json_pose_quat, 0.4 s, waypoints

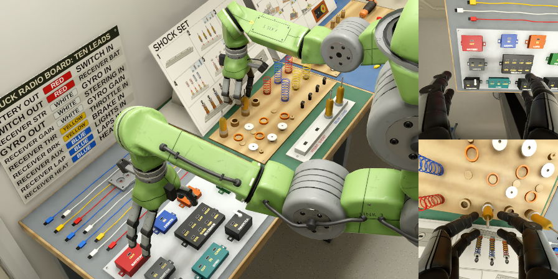R 642 -192 62, 0 0 -100, -19 98 0, 32, tips 19 -24 147, 18 24 147, -18 24 146, -18 -24 146. L 472 311 151, 0 0 -100, 0 -100 0, 126, tips 18 74 147, 18 -74 147, -18 -74 147, -18 74 147. Base. Camera 3 664 910, 49 -54 -69, -79 -61 -8
{"right": {"position": [0.642, -0.192, 0.062], "rotation": [0.002, 0.096, -0.995, 0.000], "gripper": 0.032, "thumb": [0.019, -0.024, 0.147], "index": [0.018, 0.024, 0.147], "middle": [-0.018, 0.024, 0.146], "ring": [-0.018, -0.024, 0.146]}, "left": {"position": [0.472, 0.311, 0.151], "rotation": [0.001, 1.000, 0.000, 0.000], "gripper": 0.126, "thumb": [0.018, 0.074, 0.147], "index": [0.018, -0.074, 0.147], "middle": [-0.018, -0.074, 0.147], "ring": [-0.018, 0.074, 0.147]}, "base": [0.000, 0.000, 0.000]}

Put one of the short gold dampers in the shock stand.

{"right": {"position": [0.641, -0.191, 0.051], "rotation": [-0.001, 0.097, -0.995, 0.000], "ring": [-0.018, -0.023, 0.146]}, "left": {"position": [0.472, 0.311, 0.152]}}
